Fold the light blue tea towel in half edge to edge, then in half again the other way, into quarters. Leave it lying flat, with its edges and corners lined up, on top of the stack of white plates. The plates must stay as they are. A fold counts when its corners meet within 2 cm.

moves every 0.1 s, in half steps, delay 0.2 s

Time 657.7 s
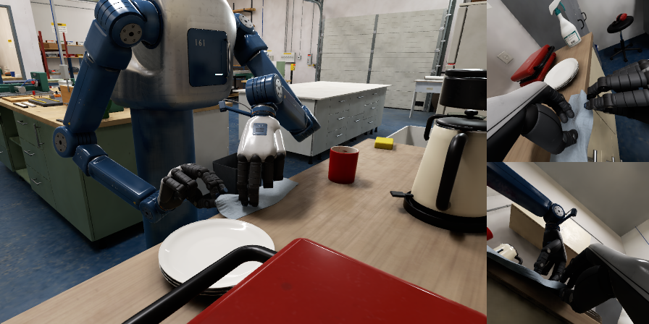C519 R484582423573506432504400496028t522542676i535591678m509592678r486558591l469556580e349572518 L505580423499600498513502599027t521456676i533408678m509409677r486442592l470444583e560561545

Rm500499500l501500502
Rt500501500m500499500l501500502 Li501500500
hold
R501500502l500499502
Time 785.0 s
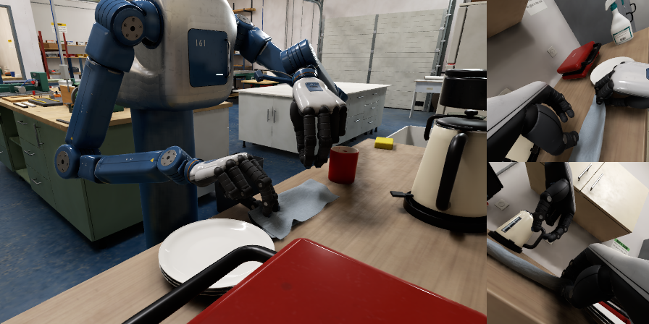C519 R514577398562558448545419462000t525559675i535577678m509573677r486561579l469559572e364582491 L540555417501599490493510599032t521460676i534407678m509407678r486443594l470444584e587535548

L511496475
L504498494
hold
hold
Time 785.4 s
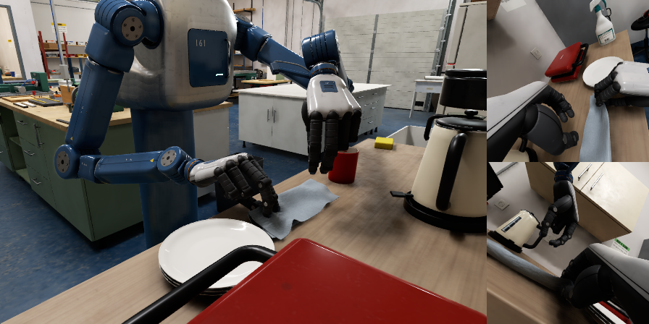C519 R514577398562558448545419462000t525559675i535577678m509573677r486561579l469559572e364582491 L542555412500600495503505600032t521460676i534407678m509407678r486443594l470444584e587529542

hold
hold
L503500501
hold
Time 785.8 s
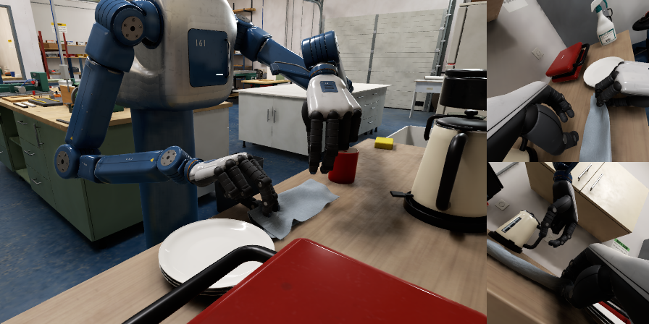C519 R514577398562558448545419462000t525559675i535577678m509573677r486561579l469559572e364582491 L542555412500600495502505600032t521460676i534407678m509407678r486443594l470444584e587530542

hold
hold
R499486503490500491500
R497476503480500479500
R497472503475502477500
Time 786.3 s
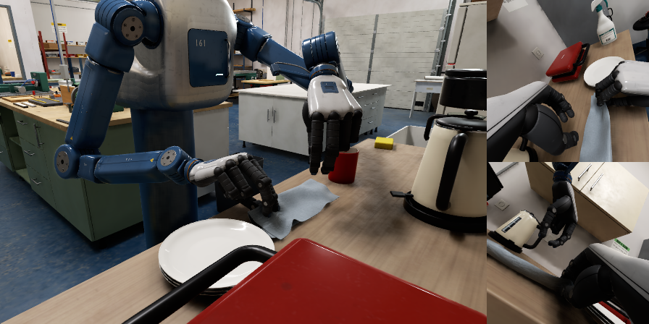C519 R514576398564556447543417464000t525559675i535577678m509573677r486561579l469559572e366583494 L542555412500600495502505600032t521460676i534407678m509407678r486443594l470444584e587530542

R496470501473502477500
R494468496476502485500 L501498502
R489466487478504493500
R481464469481504500500
